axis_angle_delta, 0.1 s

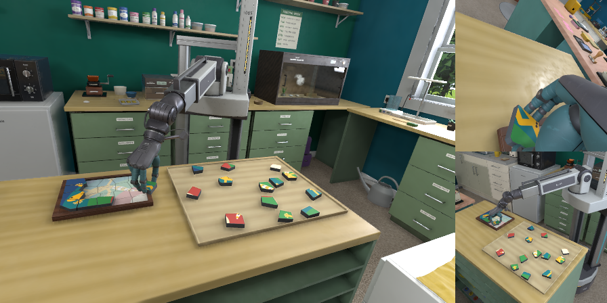R 731 -102 74, -1 0 -100, 95 -32 -1, 41, tips 15 16 122, 24 73 123, 6 71 122, -8 29 64, -17 31 56. Base. Camera 1405 136 490, -92 0 -38, -4 100 9

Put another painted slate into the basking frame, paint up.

position: 0.1 -2.9 0.0; rotation: -0.07 -0.03 -1.00 10.0; gripper: 2.6; thumb: 0.1 1.2 -0.2; index: -0.1 -0.8 -0.1; middle: 0.0 -0.4 -0.1; ring: 0.0 0.0 -0.2; little: 0.1 0.0 0.1
base: 0.0 0.0 0.0
